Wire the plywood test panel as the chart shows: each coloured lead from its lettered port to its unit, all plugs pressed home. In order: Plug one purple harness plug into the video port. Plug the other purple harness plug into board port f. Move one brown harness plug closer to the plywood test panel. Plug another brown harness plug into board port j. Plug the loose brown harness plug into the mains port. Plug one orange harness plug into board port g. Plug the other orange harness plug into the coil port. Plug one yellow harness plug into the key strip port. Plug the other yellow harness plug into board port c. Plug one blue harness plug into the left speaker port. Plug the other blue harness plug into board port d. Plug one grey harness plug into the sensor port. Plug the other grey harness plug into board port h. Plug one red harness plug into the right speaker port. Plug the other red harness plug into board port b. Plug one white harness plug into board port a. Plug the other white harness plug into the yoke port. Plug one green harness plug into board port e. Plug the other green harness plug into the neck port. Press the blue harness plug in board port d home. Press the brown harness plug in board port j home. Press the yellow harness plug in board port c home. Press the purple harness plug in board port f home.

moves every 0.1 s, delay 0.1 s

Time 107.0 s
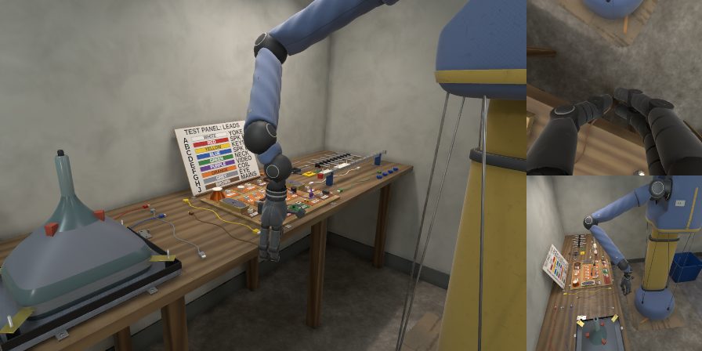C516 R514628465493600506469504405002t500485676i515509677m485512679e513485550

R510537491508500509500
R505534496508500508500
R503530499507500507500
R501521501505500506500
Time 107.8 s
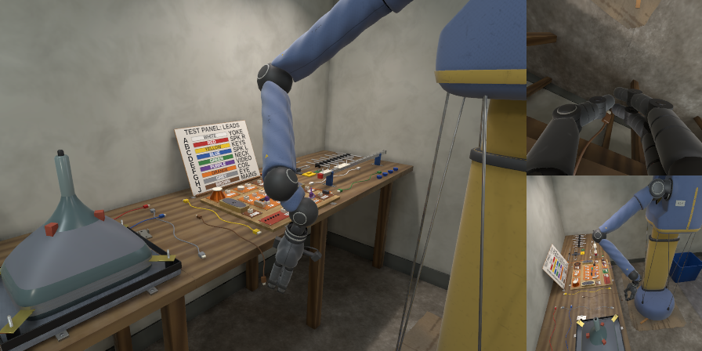C516 R517647462478595521468513406000t500490677i515508678m485507678e516503537

Rt500504498i500496498m500496499
Rt500504498i500496498
hold
Rt500501500i500499500m500499500
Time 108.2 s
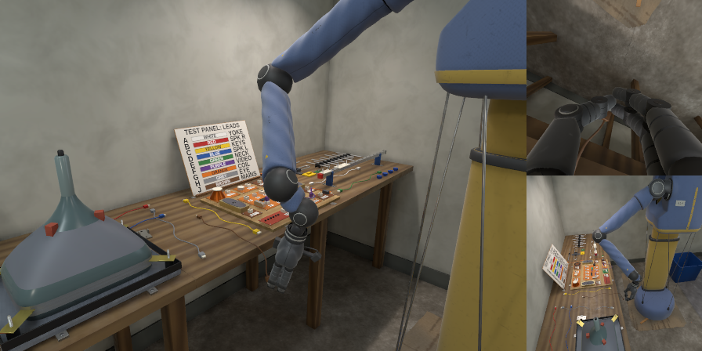C516 R517647462478595521468514406000t500492676i515506677m485505678e516503536

hold
hold
hold
hold
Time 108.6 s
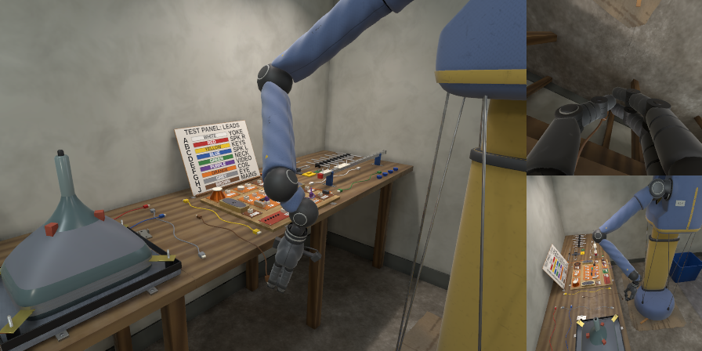C516 R517647462478595521468514406000t500491676i515506678m485506678e516503536

hold
hold
hold
hold
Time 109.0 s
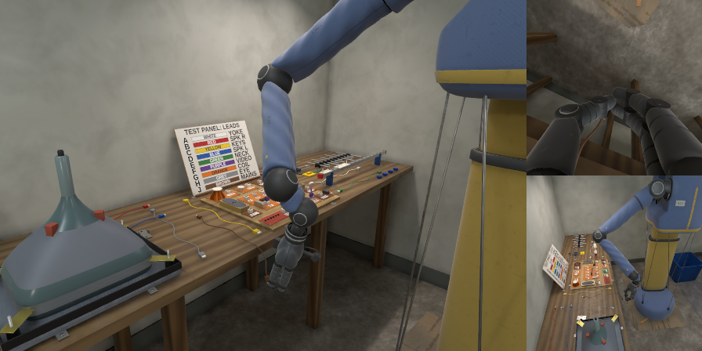C516 R517647462478595521468514406000t500491676i515506678m485506678e516503536

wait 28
R501500500499501501500t500501500i500500499m500500499
R501500500499502502500t500494500i500507500m500507500
R502500500498503503500t500485501i500516501m500516501
R502500500497504504500t500480501i500521501m500521501
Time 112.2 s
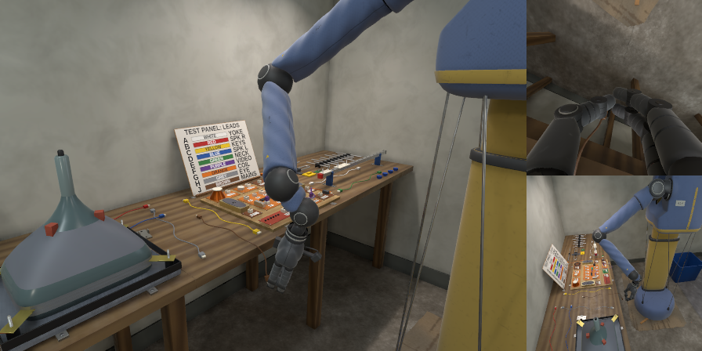C516 R517647462476595520465511407003t500486676i515512678m485512678e516503537

R502500501497504504500t500485500
R501498501497504504500
R500490503496504504500
R499480506496504505500
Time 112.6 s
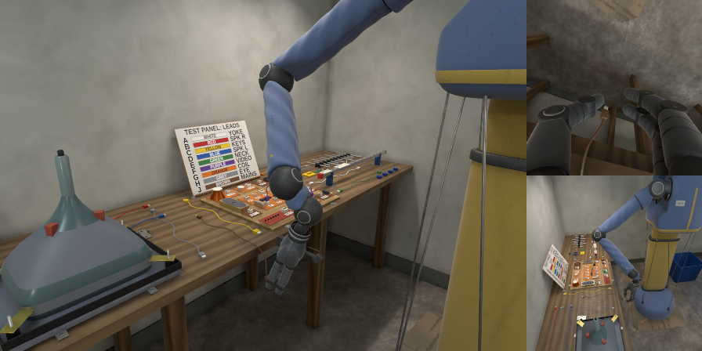C516 R517646462473595518460506409033t500471677i515527678m485527679e517502539

R498470510496504505500
R497464512496504504500
R496461513496504504500
R497462512497504504500e495467522
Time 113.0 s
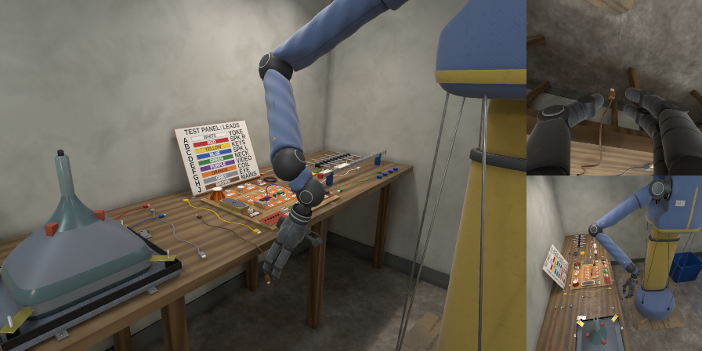C516 R515631467467593514454497411034t500471677i515528678m485528679e517490551

R498470509497503503500
R498479506498502502500
R500490504
R500496501
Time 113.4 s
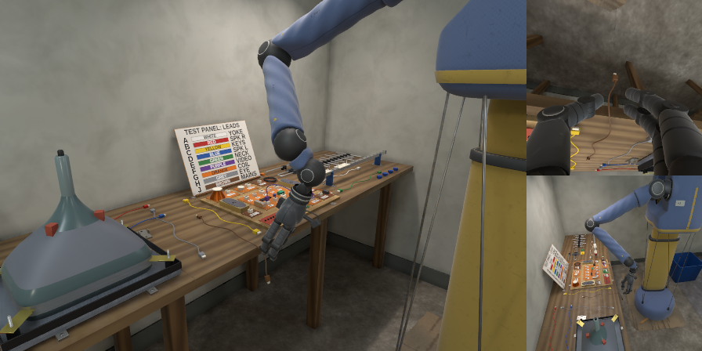C516 R514622470465593512451493413034t500471676i515528678m485528679e516482555

hold
hold
R501503502501498500500
R501506504502494501500
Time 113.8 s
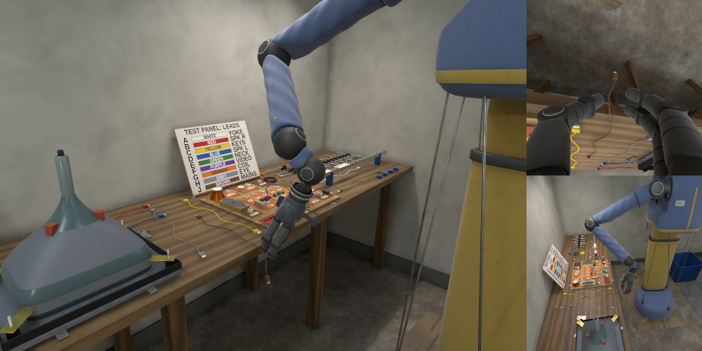C516 R514622470465593513452494413034t500471676i515528678m485528679e516482555

R501510507503489501500
R502514510503484501500
R501518513504479501500e496483506
R500521514505477501500
